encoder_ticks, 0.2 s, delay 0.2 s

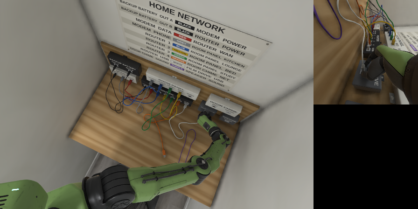R joints -25 55 34 54 -5, 262 -682 872, 57 -54 -61, 74 67 9, 8, tips 16 32 123, 17 65 126, 7 45 63, -10 43 56. Torso joints 829. Base. Camera 60 -302 2063, 29 -11 -95, -37 -93 -1
1769,2673,2437,2658,1994,8,16,32,123,17,65,126,7,45,63,-10,43,56,829,0,0,2048

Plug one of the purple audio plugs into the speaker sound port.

1735,2692,2432,2748,2016,10,16,29,124,16,66,125,6,43,71,-10,42,62,829,0,0,2048
